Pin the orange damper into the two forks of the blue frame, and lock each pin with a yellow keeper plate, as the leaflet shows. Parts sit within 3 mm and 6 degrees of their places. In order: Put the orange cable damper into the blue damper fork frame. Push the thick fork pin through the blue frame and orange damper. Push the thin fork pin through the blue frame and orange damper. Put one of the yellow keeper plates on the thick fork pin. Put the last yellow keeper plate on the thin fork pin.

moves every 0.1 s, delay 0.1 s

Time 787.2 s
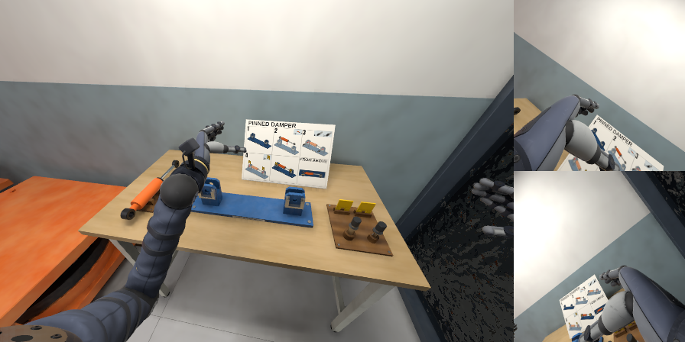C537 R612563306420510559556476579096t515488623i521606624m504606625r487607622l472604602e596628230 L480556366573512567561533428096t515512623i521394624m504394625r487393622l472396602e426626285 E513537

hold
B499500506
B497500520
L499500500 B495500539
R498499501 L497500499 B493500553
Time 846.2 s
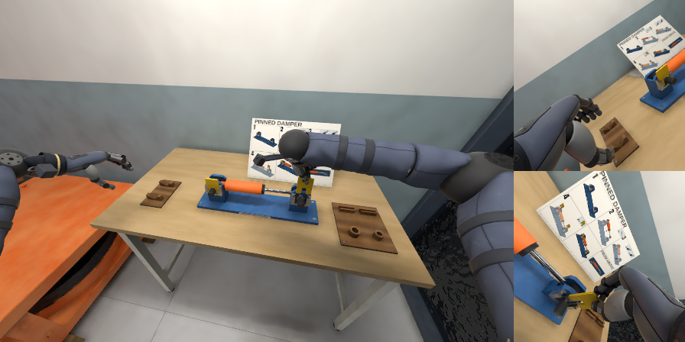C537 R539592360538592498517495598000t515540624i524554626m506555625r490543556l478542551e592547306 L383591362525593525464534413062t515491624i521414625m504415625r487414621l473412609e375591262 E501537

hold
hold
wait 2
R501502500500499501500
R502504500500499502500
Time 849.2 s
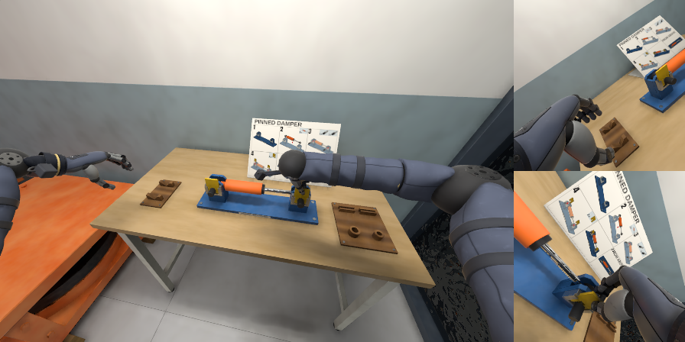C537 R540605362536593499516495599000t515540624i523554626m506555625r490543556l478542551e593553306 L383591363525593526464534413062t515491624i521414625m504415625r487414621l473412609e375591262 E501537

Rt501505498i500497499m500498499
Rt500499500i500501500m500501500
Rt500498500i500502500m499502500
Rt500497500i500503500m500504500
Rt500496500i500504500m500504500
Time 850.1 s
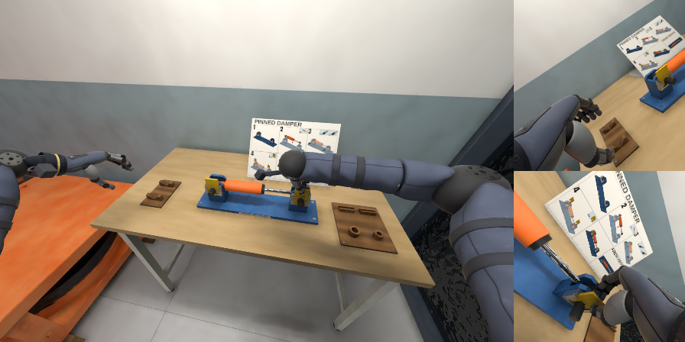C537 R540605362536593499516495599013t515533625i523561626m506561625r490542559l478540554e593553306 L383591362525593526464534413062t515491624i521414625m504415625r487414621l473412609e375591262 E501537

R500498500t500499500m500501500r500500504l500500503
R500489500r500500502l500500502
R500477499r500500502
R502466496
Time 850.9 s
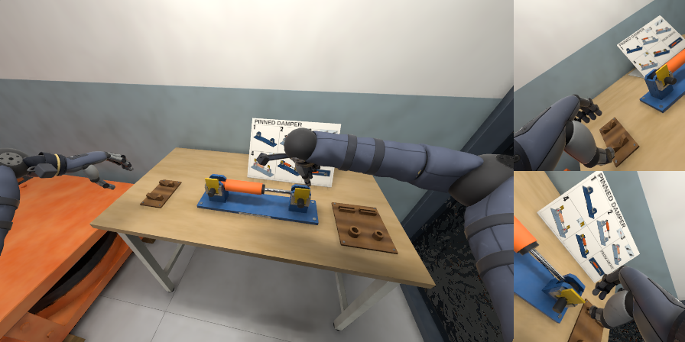C537 R543587355536593499516495599028t515526625i524568626m506568625r490541566l479539559e600543301 L383591362525593525464534413062t515491624i521414625m504415625r487414621l473412609e375591262 E501537

R519477462e522468476
R515482470e518475479
R510488479e513483484
R505495490e505491492
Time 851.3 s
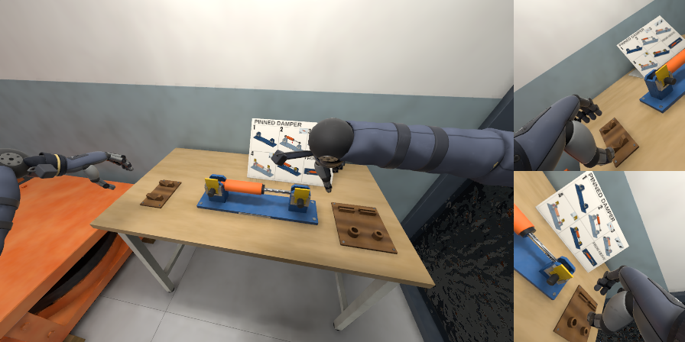C537 R550578341536593499516495599039t515520625i523574626m506574625r490541566l479539559e607532292 L383591363525593526464534413062t515491624i521414625m504415625r487414621l473412609e375591263 E501537

hold
R500500500
hold
hold
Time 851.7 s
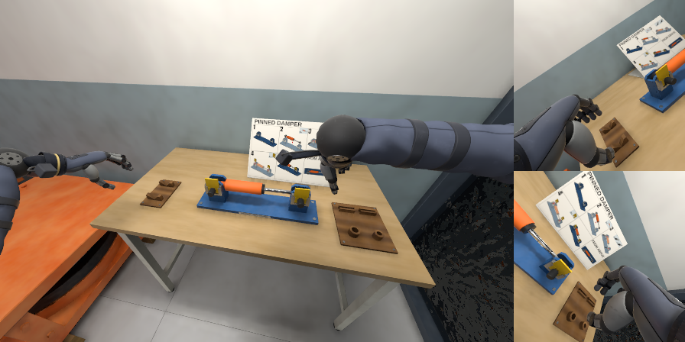C537 R551577339536593498516496599039t515520625i523574626m506574625r490541566l479539559e608531291 L383591362525593525464534413062t515491624i521414625m504415625r487414621l473412609e375591262 E501537

hold
hold
hold
hold
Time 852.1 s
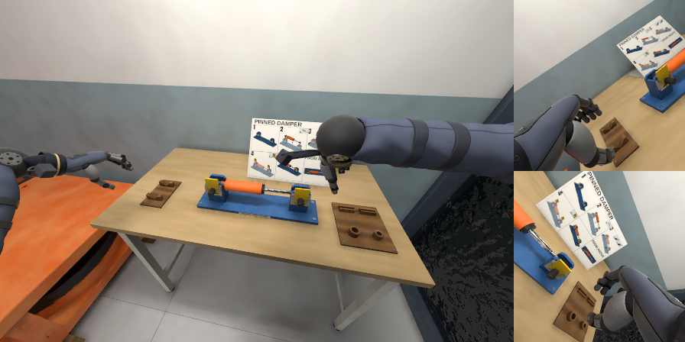C537 R551577339536593498516496599039t515520625i523574626m506574625r490541566l479539559e608531292 L383591362525593526464534413062t515491624i521414625m504415625r487414621l473412609e375591262 E501537

hold
hold
hold
hold
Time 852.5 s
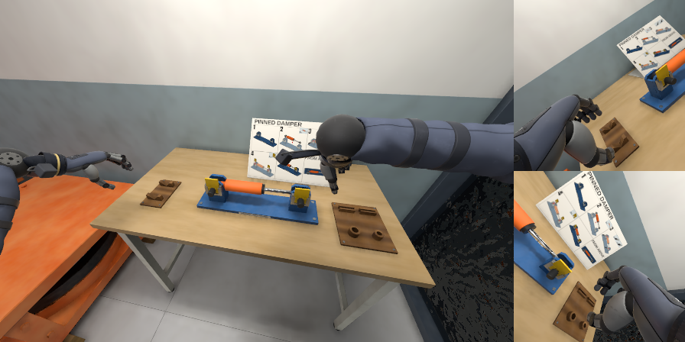C537 R551577339536593498516496599039t515520625i523574626m506574625r490541566l479539559e608531292 L383591362525593526464534413062t515491624i521414625m504415625r487414621l473412609e375591262 E501537

done
